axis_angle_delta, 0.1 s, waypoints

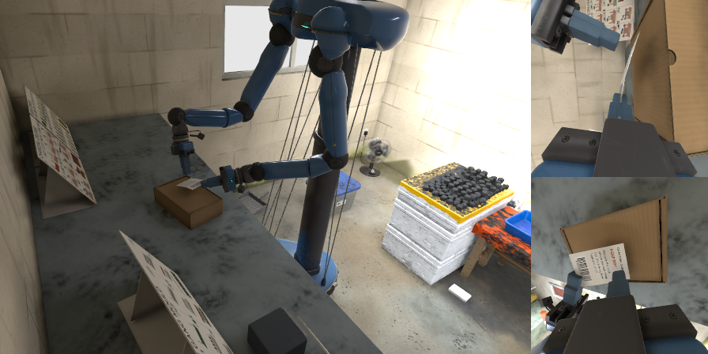R 536 30 984, -9 33 -94, 46 -82 -34, 0. L 481 124 974, 99 0 -15, -15 14 -98, 0. Base. Camera 648 1290 1739, -29 -80 -52, -95 30 8

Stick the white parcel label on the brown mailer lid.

right position: 0.5 1.7 0.0; rotation: -0.76 -0.08 -0.64 1.6; gripper: 0.0
left position: -0.2 0.0 -1.4; rotation: 0.81 0.58 0.07 3.5; gripper: 0.0
